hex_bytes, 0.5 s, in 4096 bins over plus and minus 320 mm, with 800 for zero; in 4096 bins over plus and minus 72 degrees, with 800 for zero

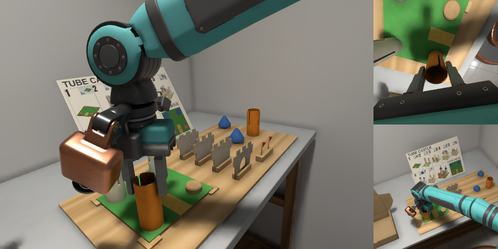R -86 220 322, 0 100 0, 98 0 -19, 47. Camera 313, -2 32 95, 100 7 0

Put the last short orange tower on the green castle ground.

7FE800798800800800748
